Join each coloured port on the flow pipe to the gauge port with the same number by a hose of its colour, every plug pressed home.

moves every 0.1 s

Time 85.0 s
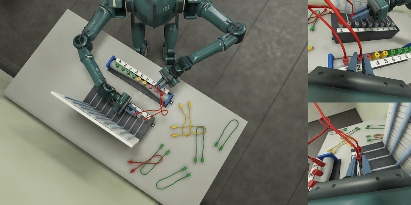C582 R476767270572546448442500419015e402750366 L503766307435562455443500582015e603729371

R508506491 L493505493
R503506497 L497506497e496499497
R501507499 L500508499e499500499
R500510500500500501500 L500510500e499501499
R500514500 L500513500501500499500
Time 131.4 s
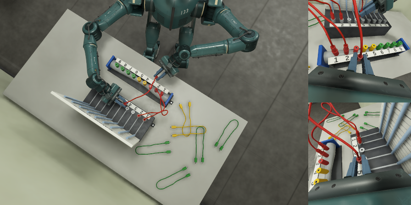C582 R461765284564561454442500419013e415747382 L502764322435561455443500582015e611717355

R502500498 L497500497
R505501495 L494500493
R510501490 L490501489
R513501487 L487502484
R515502484 L485503482
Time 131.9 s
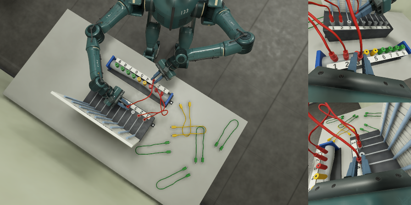C582 R465766279564561454442500418013e419746378 L497765316435561455443500582015e607718353

R516503483 L485503483
R514504486 L489504488e487501496
R510504490 L494505493
R505505495 L498506497
R502506498 L499508499
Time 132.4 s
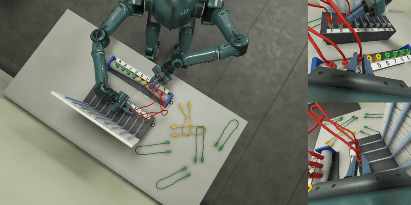C582 R471768274564561454442500419013e427747372 L493768311435561455443500582015e601720351

R500507500 L499510500500501499500
R500509500500499501500 L500512500
R500512500 L501516500501500498500
R500517499502500501500 L500521500
R500522499503500502500 L499522500
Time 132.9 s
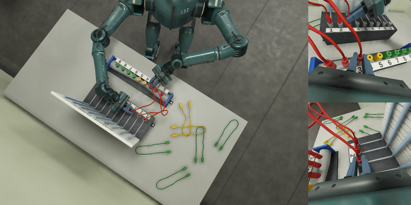C582 R471770274564561453442499418013e426748372 L493770311435560454443501582015e601722350

R501525499 L499523500504500497500
R500526499 L499520500
R500528499504499503500
L499520500503500497500
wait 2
R500526499 L499522499
R500528499 L499524499
